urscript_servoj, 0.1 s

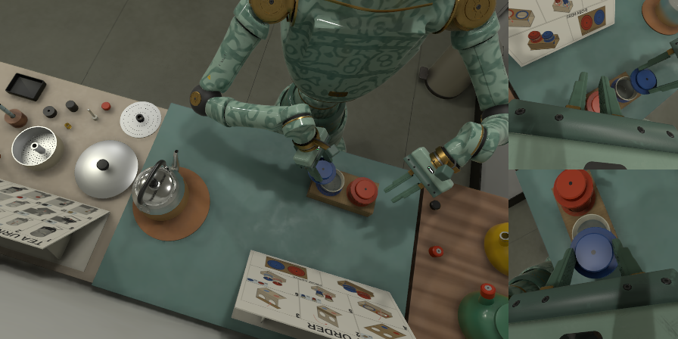R joints 43 35 -47 130 83 -100 -143, 414 -65 132, 26 50 -83, 88 -47 0, 57. L joints 56 36 -40 118 -142 91 -25, 512 81 233, 38 -60 -70, -85 -53 0, 19. Torso joints 298. Base. Camera 743 -295 1019, -34 4 -94, -2 100 5
servoj([0.7473, 0.6169, -0.8193, 2.2686, 1.4481, -1.7493, -2.4950]) # right
rq_move(123) # right
servoj([0.9844, 0.6307, -0.6952, 2.0604, -2.4778, 1.5947, -0.4433]) # left
rq_move(212) # left
set_torso([0.298])
set_base([0.000, 0.000, 0.0000])

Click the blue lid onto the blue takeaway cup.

servoj([0.7581, 0.5240, -0.8550, 2.1979, 1.3900, -1.7620, -2.4929]) # right
rq_move(127) # right
servoj([0.9863, 0.6304, -0.6952, 2.0617, -2.4777, 1.5963, -0.4423]) # left
